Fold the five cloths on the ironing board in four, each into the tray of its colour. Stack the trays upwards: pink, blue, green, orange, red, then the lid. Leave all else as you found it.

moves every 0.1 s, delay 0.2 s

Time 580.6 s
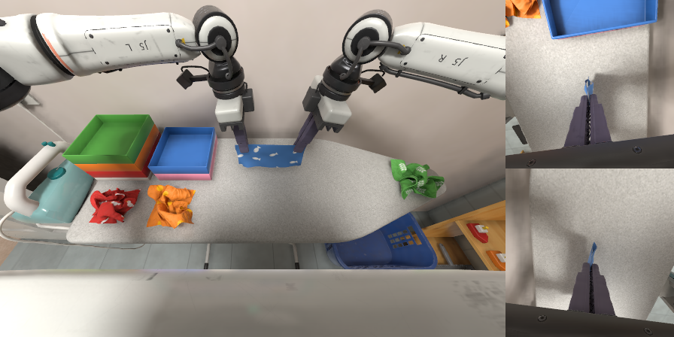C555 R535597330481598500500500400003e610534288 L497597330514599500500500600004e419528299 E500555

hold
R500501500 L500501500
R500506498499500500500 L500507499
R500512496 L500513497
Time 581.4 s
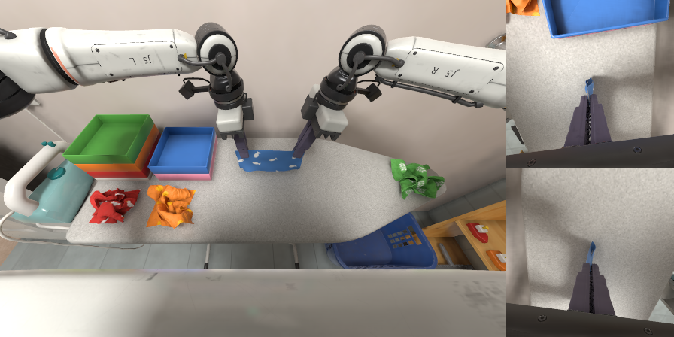C555 R535603328481598499500499400003e611536288 L497603328514599500499500600004e418531299 E500555

R500516485 L500515486
R500515484 L500515484e497502499
R500514483 L500514483
R500513482 L500513482
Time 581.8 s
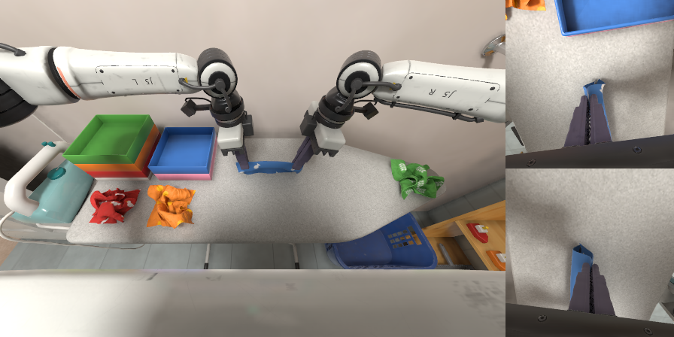C555 R535610321481598500500500400003e614538286 L497610321514599500499500600004e417533299 E500555

R500513482 L500514482
R500513482 L500513482
R500511482 L500511482
R500508482 L500509482
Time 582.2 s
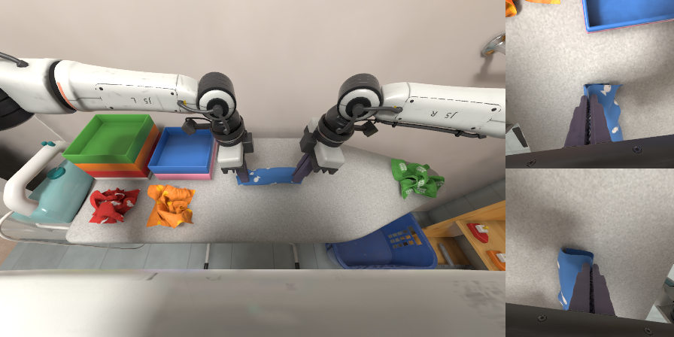C555 R535616313481598500500500400003e616540284 L497616313514599500499500600004e415535299 E500555

R500506482499499500500 L500507482
R500505482 L500505483
R500504483 L500503484
R500503485 L500502485
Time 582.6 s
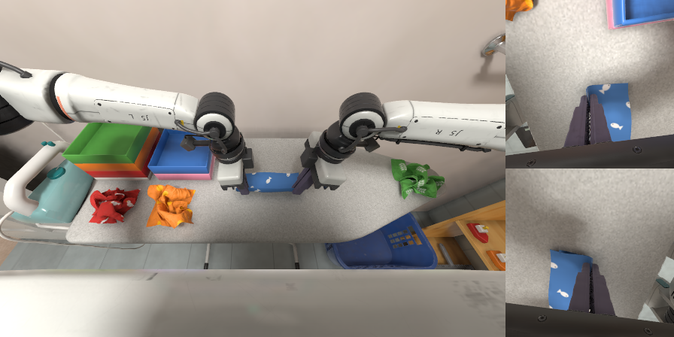C555 R535618306481598499501499400003e618542282 L497619306514599500499500600004e415536298 E500555

R500501491 L500501491
hold
L500500500
hold
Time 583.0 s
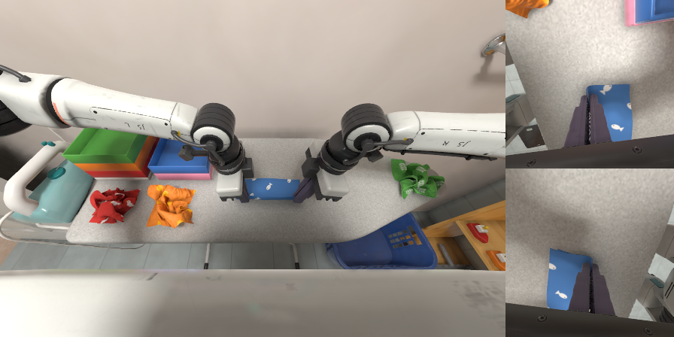C555 R535619302481598499501499400003e619542281 L497619302514599500499500600004e414537298 E500555

R500500500501500500533 L500500500500500500532
hold
hold
hold
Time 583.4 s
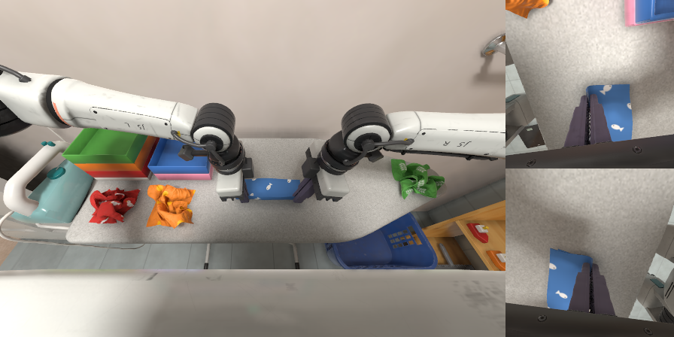C555 R535619302481598500500500400003e619542281 L497619302514599500499500600004e414537298 E500555

hold
hold
hold
hold
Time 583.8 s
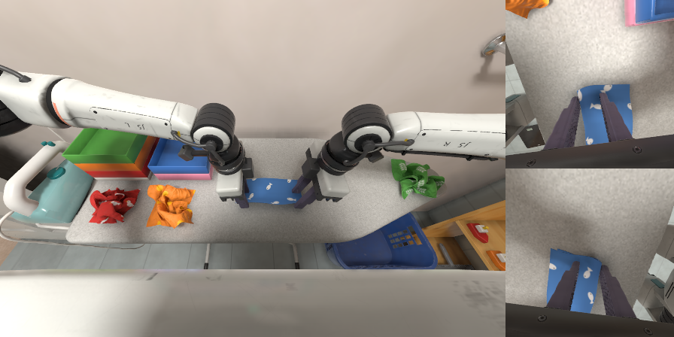C555 R535619302481598500500500400036e619542281 L497619302514599500499500600036e414537298 E500555

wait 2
R501488499 L500488499
R501476498e502486499 L499476498
R501475498500499500500 L498475498500501500500
R501481499500497499500 L498481498500503500500
R502488500500492499500 L498488499500508501500
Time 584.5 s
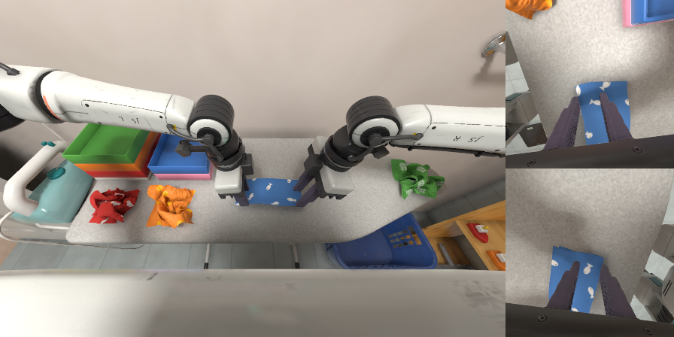C555 R535612301481598500501500400036e620539280 L497612302515599500500500600036e413533298 E500555

R503493501500487498500 L497492501501514501500
R504496502500484498500 L496495502501517502500
R504496503501483498500 L495496503500517502500
R505496503501483498500 L495496503500517501500
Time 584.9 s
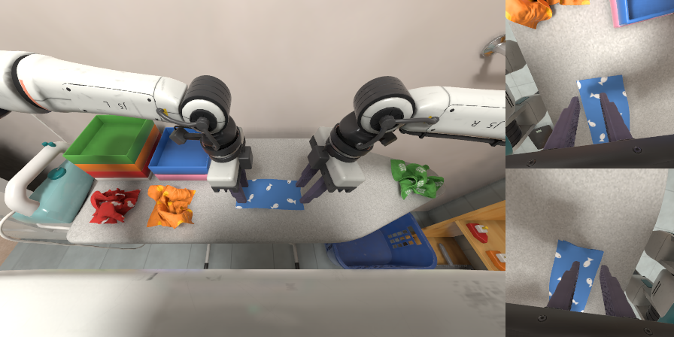C555 R536608301483598497515500401036e619537281 L496608301513599499515499599036e413531297 E500555

R505497504501482497500 L494496504500517501500
R504498504501482497500 L494497504500518502500
R504498505500482498500 L494498504501519502500
R504499505500482498500 L494499504501519502500
